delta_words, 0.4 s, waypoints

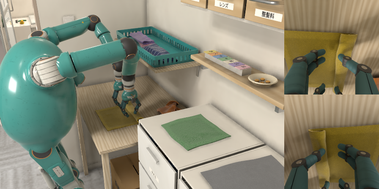R -84 819 1463, 2 100 4, -92 3 -38, 32, tips 0 -25 146, 12 24 147, -12 24 147. L -138 818 1587, 3 100 -2, 92 -2 40, 32, tips 0 25 146, 12 -24 147, -12 -24 147. Base. Camera 868, -1 43 90, 100 3 0

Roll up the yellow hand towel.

R right 45 down 3 away 19 tipleft 1 open 4t500498500i500502500m500502500 L right 44 down 3 away 19 tipleft 1 open 4t500502500i500497500m500498500 B500500500
